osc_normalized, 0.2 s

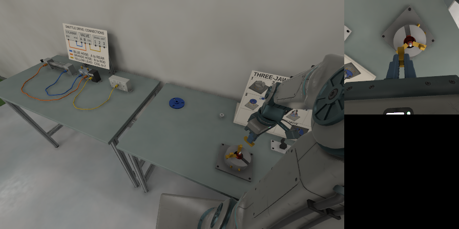R 371 -123 172, 1 0 -100, -57 82 0, 9. Base. Camera 2 159 674, 68 7 -73, 11 -99 0

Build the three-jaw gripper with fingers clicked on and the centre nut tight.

[-0.183, -0.020, -0.246, 0.003, 0.004, 0.128, 1.00, 0.000, 0.000, 0.000]
